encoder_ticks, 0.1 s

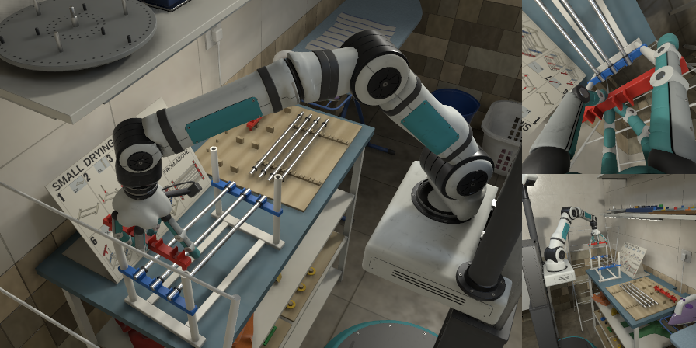R joints -46 35 72 -6 68 -39, 534 457 1152, 13 -1 -99, 6 100 0, 15, tips 0 -16 146, 100 -32 140, 8 13 145, -8 13 145, -89 -29 145. Torso joints 746. Base. Camera -2 918 1921, 38 -64 -67, -86 -51 0
1525,2444,2863,1979,2827,1607,15,0,-16,146,100,-32,140,8,13,145,-8,13,145,-89,-29,145,746,0,0,2048

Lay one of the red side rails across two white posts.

1524,2453,2854,1975,2835,1608,0,0,11,126,101,-33,140,10,-10,133,-10,-8,135,-90,-29,145,746,0,0,2048
